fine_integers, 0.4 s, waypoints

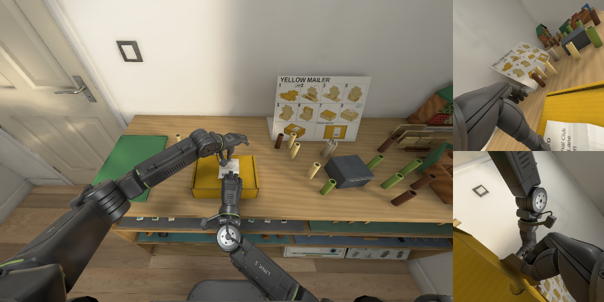R 462 -7 104, 87 -6 -49, 49 -4 87, 0, tips 12 34 104, 17 42 105, 4 44 106, -11 40 101, -23 40 92. L 580 -47 108, 20 -23 -95, -61 73 -31, 81, tips 12 11 103, 18 -89 104, 3 -90 105, -10 -90 102, -24 -88 86. Base. Head 0 49. Camera 131 0 624, 66 0 -75, 0 -100 0
46234,-671,10433,16279,15045,8913,0,1163,3404,10395,1676,4239,10532,367,4426,10582,-1089,3985,10099,-2323,3990,9186,57982,-4675,10837,-10327,28151,-4431,8060,1231,1091,10302,1756,-8943,10377,300,-8982,10488,-1050,-9019,10185,-2354,-8762,8589,0,0,0,-18,8502

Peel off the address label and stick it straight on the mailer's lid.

46241,-548,10405,16232,15113,8962,0,1283,4247,10096,1743,3502,10256,376,4252,10512,-1026,3755,9973,-2311,4033,9175,57982,-4675,10037,-10330,28126,-4548,7972,1237,1048,10333,1753,-8947,10375,308,-8981,10556,-1048,-9029,10183,-2332,-8735,8657,-3,-13,1,-29,8474
